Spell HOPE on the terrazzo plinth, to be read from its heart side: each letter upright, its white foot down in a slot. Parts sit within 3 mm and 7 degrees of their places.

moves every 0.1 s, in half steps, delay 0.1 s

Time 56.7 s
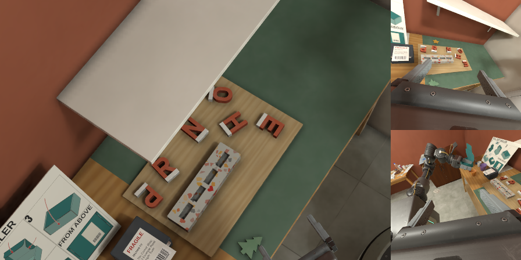C567 R602789364438544435429505570110e656791461 L521824323462543582585481550110e545828216

hold
B505500500
B518500500
B534500500
B547500500
B552500500
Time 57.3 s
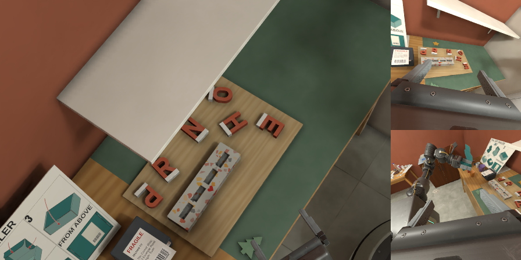C567 R596789369438544435429504570110e650791465 L515824328461543582585482550110e540828220

B550500500
B540500500
B524500500
hold
hold
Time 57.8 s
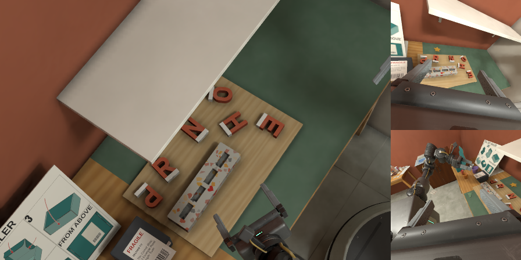C567 R579790382438544435429505570110e633791478 L497825341462544581585481550110e522828233

hold
hold
hold
hold
hold
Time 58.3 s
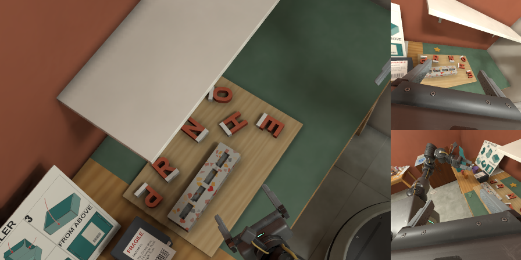C567 R579789382438544435429505570110e633791478 L498825340462543582585481550110e522828233

hold
R502496500 L502496500
R498486500e500486500 L498486500e500486500
R498470500e500470500 L498470500e500470500
R502454500e500456500 L500452500e497458503
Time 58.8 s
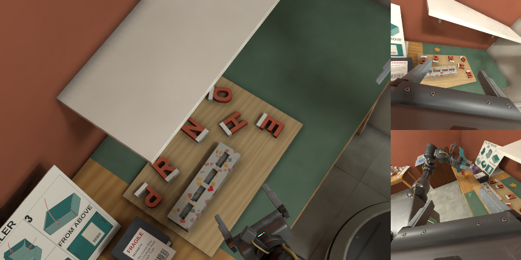C567 R579787381438544435429505570110e633790478 L498822340462543582585481550110e522827233

R504446499e502450498 L504444499e493454508
R502450500e502452498 L502448502e495456505
R500458500e500458500 L500458502e497460503
R498460500e498460500 L498462500e500460500
R498458500e500458500 L500458500e500458500
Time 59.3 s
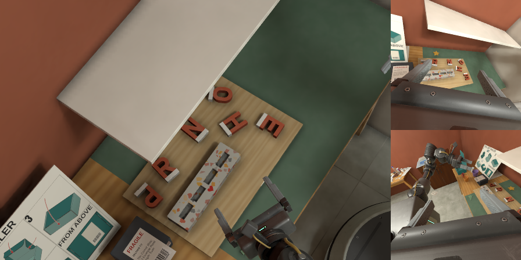C567 R580775381438544435429505570110e633779478 L498810340462543582585481550110e521816234

R500458500e500458500 L502456500e500458500
R502458502e500458500 L502458500e500458500
R502458502e498458502 L500460502e503456497
R500466500e498462502 L500466502e510454490
R500482500e498476502 L500482500e508470490
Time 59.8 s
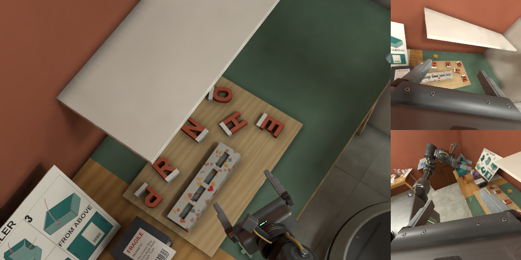C567 R580765381438544435429505570110e633768478 L498800340462543582585481550110e521805234

hold
hold
hold
hold
hold
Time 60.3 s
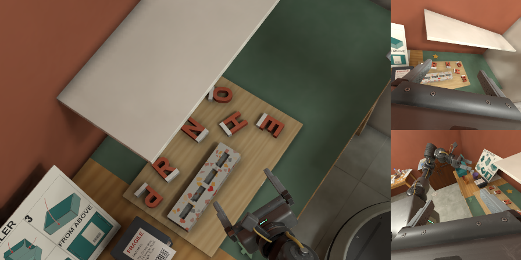C567 R580763381438544435429505570110e633765478 L498798340462543582585481550110e522802233

L500506510505496487460
L499514523512490471460
L496524536517486457460
L495528542519482449500
L494532548522478444468
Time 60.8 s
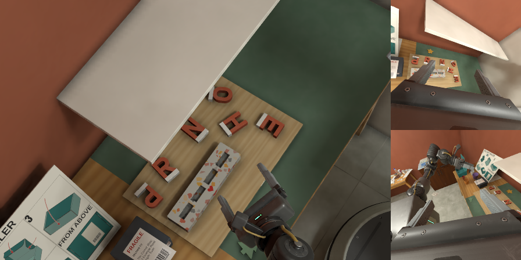C567 R580763381438544435429505570110e633765478 L498802345465544583575459553087e520804236

L497532550522478442500
L497534550521478440500
L497534550521476440500
L497534552522474442500
L498536554520474442500
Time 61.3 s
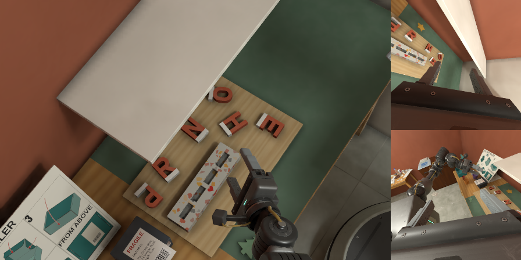C567 R580763381438544435429505570110e633765478 L497810358472544585531420552070e513811246

L500536553520474442500
L500538553520474442500
L499540551522472444500
L499542551522470444500
L500542553522468444500
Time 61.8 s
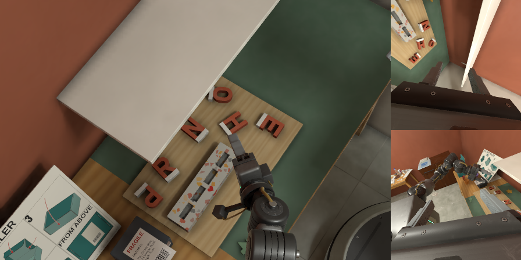C567 R580763381438544435429505570110e633765478 L496820371473542587475410536062e509821258

L500542553523468446500
L498544556523468446500
L496548556523468446500
L491550559523466448500e506554554
L489552560523464448500
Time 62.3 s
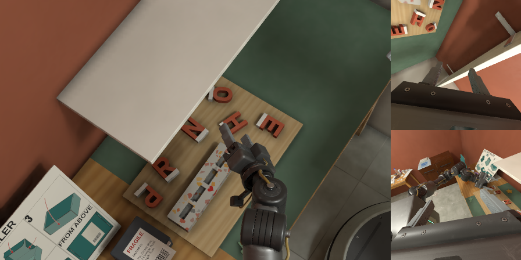C567 R580763381438544435429505570110e633765478 L495830384469539587433427509062e508833270

L485554563524462450500
L483554563522460450500
L481556564522460450500
L479556564520458452500
L479558562517454455500
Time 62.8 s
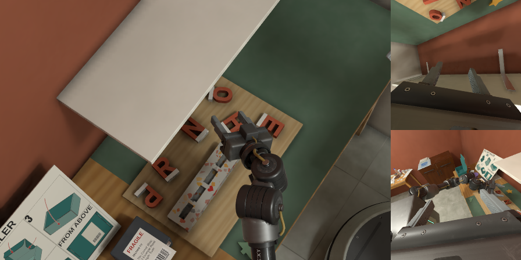C567 R580763381438544435429505570110e633765478 L491846402457538582411470467062e512849287

L479558562515452456500
L484560557511450457500
L487562552509448457500
L493558543505446460500
L500558535502444461500
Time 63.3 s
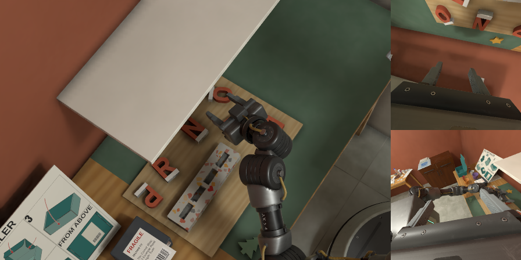C567 R580763382438544435429505570110e633765478 L486861416442550564429508430062e521861309

L507554529498444464500
L512552524494444464500
L516552519492444465500
L521552514492442465500
L525552511491442467500
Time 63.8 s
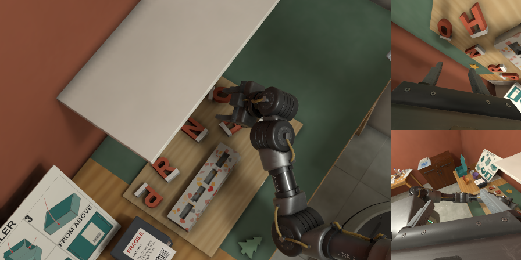C567 R580763381438544435429505570110e633765478 L488876423438572532477522405062e532863333

L529550510489442468500
L532550507487442468500
L536548504489444468500
L535546500489446470500
L534540498490450474500
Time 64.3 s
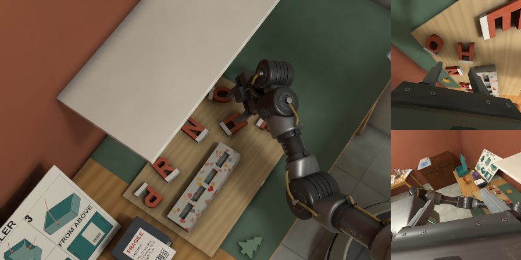C567 R580763382438544435429505570110e633765478 L495888425453588499527513405062e541856352

L532530497491460479500
L528520498493470485500
L516510498496484493500
hold
hold
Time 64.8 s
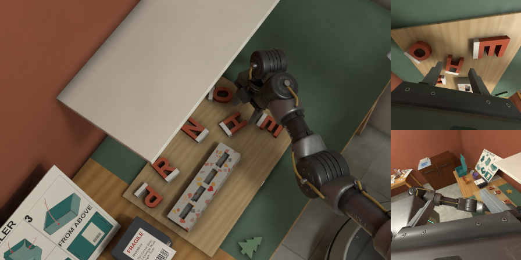C567 R580763382438544435429505570110e633765478 L503895424472594480557500418062e546848363

L498500498
hold
hold
L491516498
L482532494500498498500
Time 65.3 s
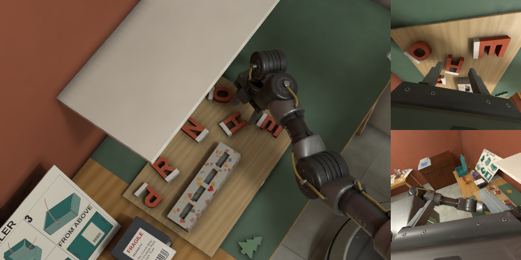C567 R580763381438544435429505570110e633765478 L502895424471594480557500418062e546849363

L481540490
L486534493
L490528494
L495518497
L498508498
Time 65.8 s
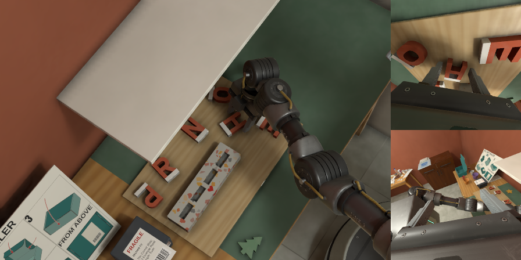C567 R580763381438544435429505570110e633765478 L499904422473594480558499418062e546848363

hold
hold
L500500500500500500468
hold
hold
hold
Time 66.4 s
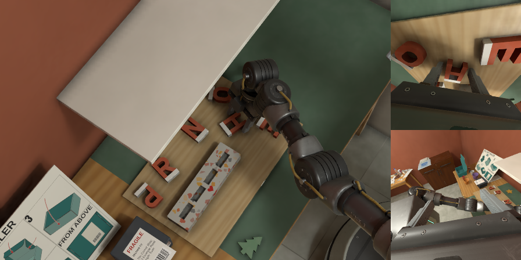C567 R580763381438544435429505570110e633765478 L498905422473594480558499418052e546848363

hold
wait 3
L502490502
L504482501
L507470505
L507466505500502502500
